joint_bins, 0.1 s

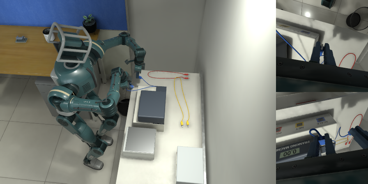R joints 102 3 -96 110 77 -71 95, 353 124 196, 28 28 -92, -31 93 19, 16. L joints 51 61 -42 122 90 -105 67, 361 250 171, -7 -16 -98, -22 97 -14, 11. Torso joints 395. Base. Camera 823 -989 1680, -22 57 -79, 95 30 -4

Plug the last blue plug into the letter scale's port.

124 121 116 131 113 124 144 0 127 128 128 128 128 128 128 0 129 128 128 128
